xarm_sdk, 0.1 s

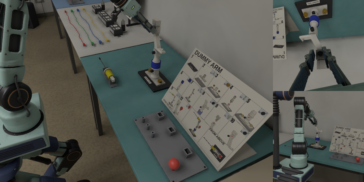R 667 165 293, 67 -14 -73, -2 98 -21, 27. Base. Camera 203 -707 716, 32 70 -64, 91 -41 0
arm.set_servo_cartesian([667.0, 164.7, 292.8, -164.3, 40.4, -168.7])
arm.set_gripper_position(169)
base.move(0.0, 0.0, 0.0)

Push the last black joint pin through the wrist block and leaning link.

arm.set_servo_cartesian([658.0, 166.6, 301.8, -164.3, 40.5, -168.7])
base.move(0.1, 0.1, 0.0)
